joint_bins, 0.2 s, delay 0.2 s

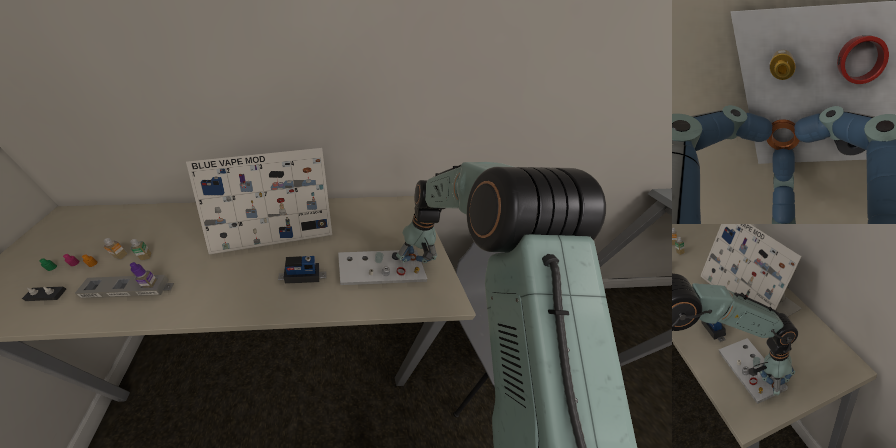R joints 6 40 81 1 51 -64, 558 -61 862, -1 0 -100, 54 84 -1, 20, tips 0 -19 132, 16 9 131, -15 8 131. Torso joints 246. Camera 56 207 1498, 73 -3 -69, -4 -100 0

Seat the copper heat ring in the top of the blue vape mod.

124 121 131 127 132 133 10 128 128 128 128 128 128 128 128 128 128
